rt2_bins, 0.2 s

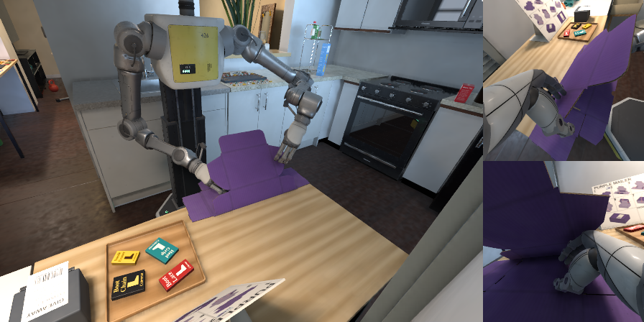R 491 -38 827, 39 70 -59, 92 -27 28, 40, tips 14 22 134, 25 78 135, 7 78 135, -13 78 132. L 521 188 934, -39 -8 -92, -64 74 21, 66, tips 12 -10 134, 25 -92 135, 6 -92 135, -11 -92 131. Base. Camera 1098 -416 1397, -69 49 -53, 55 83 5

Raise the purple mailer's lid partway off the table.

0 128 127 120 130 133 129 149 129 128 129 128 128 128 128 128 128 128 128 128 129 128 127 128 128 128 95 128 128 128 128 128 128 128 128 128 128 128 128 128 128 128
